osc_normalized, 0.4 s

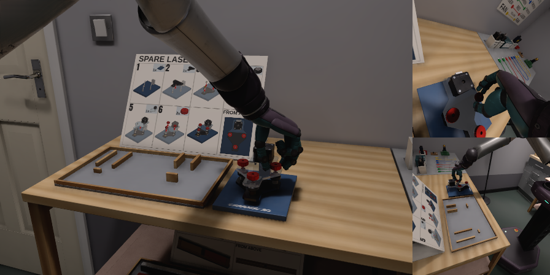R 663 -290 78, 0 0 -100, 70 -72 0, 26, tips 15 26 124, 23 67 126, 6 67 126, -10 41 66, -21 39 60. Camera -26 -503 388, 83 46 -33, 48 -88 -2

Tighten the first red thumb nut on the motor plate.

[0.000, 0.000, 0.000, 0.000, 0.000, 0.000, 0.89, 0.001, 0.002, 0.001, 0.001, -0.020, -0.005, 0.000, -0.021, -0.004, 0.000, 0.000, 0.000, 0.000, 0.000, 0.000]
